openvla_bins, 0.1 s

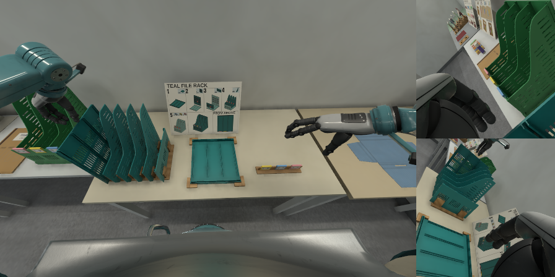R 298 14 416, -15 51 84, -88 -47 13, 96, tips 15 -12 123, 21 106 124, 4 106 125. L -491 -69 491, -1 61 80, 100 -2 3, 22, tips 15 -28 125, 21 -65 125, 4 -65 125. Base. Camera 680, 0 -60 -80

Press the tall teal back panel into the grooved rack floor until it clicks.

128 128 128 128 128 128 255 128 128 128 128 128 128 128 128 128 128 128 128 128 128 128 58 128 128 128 128 128 128 128 128 128 128 128 128
